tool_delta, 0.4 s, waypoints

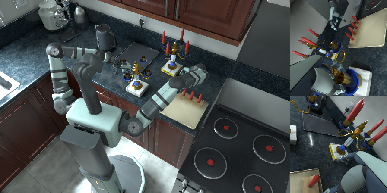R 247 1024 971, -25 97 -3, -12 0 99, 74, tips 12 -4 104, 20 83 105, 5 83 105, -8 34 55. L -130 966 949, 0 100 0, -90 0 -44, 7, tips 1 -25 105, 24 -53 105, 5 -37 59, -8 -36 52. Base. Camera 1212, -1 78 62, 100 1 0

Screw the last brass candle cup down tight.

R500500500500500500501t500499500i500499500m500500500r500500500 L499499500499500500503t495502500i504497500m500500499r500500500 B500500500
